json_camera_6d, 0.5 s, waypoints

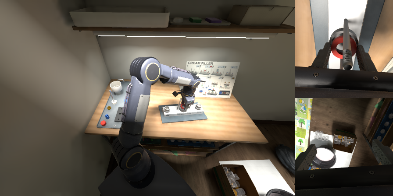R 494 315 260, 0 68 73, -32 -69 64, 110. L 266 54 708, 10 67 74, -11 -73 67, 49. Base. Head 43 47. Camera 647, 0 -68 -73
{"right": {"position": [0.494, 0.315, 0.260], "rotation": [-0.946, 0.236, -0.220, -0.323, -0.693, 0.645], "gripper": 0.110}, "left": {"position": [0.266, 0.054, 0.708], "rotation": [-0.990, 0.143, 0.000, -0.105, -0.731, 0.675], "gripper": 0.049}, "base": [0.000, 0.000, 0.000], "head": [0.750, 0.824]}

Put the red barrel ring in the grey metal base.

{"right": {"position": [0.494, 0.315, 0.260], "rotation": [-0.946, 0.237, -0.220, -0.323, -0.692, 0.645], "gripper": 0.110}, "left": {"position": [0.266, 0.060, 0.714], "rotation": [-0.990, 0.142, 0.000, -0.105, -0.731, 0.675], "gripper": 0.040}, "base": [0.000, 0.000, 0.000], "head": [0.749, 0.824]}
